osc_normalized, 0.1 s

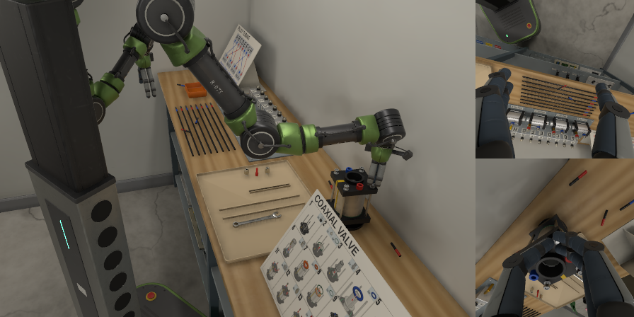R 521 -604 1046, -1 0 -100, -95 -32 1, 0, tips 0 -9 145, 12 6 145, -12 7 146. L 413 320 1136, 0 0 -100, 42 91 0, 126, tips 0 75 145, 12 -74 147, -12 -74 147. Base. Camera -518 -900 1780, 65 52 -55, 63 -78 1

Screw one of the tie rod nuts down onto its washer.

[-0.005, -0.010, 0.004, -0.002, -0.017, -0.246, 0.97, 0.000, 0.000, 0.000, 0.000, 0.017, 0.006, 0.000, 0.007, 0.010, 0.000, 0.000, 0.000, 0.000, 0.000, 0.000, -1.00, 0.000, 0.000, 0.000, 0.000, 0.000, 0.000, 0.000, 0.000, 0.000, 0.000, 0.000, 0.000]
